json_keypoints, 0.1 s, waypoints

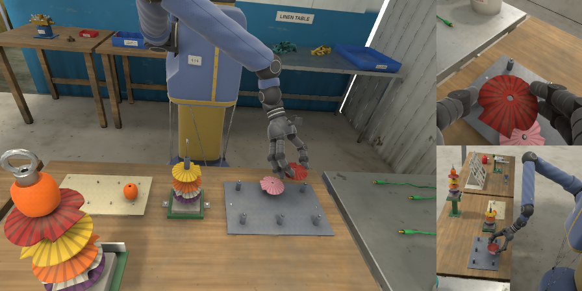R 763 312 129, 67 33 -66, 52 -84 11, 75, tips 0 -53 176, 15 38 177, -15 51 178. Base. Camera 1361 -14 655, -80 8 -60, 4 100 9
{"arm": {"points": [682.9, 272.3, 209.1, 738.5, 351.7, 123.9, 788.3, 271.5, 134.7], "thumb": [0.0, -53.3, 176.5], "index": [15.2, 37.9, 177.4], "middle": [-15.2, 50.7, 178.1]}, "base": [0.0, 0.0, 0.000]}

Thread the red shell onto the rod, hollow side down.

{"arm": {"points": [687.3, 246.8, 226.5, 745.3, 320.3, 141.4, 788.4, 253.3, 150.8], "thumb": [0.0, -44.9, 175.8], "index": [15.2, 37.7, 177.4], "middle": [-15.2, 38.6, 177.1]}, "base": [-0.3, 0.4, 0.000]}
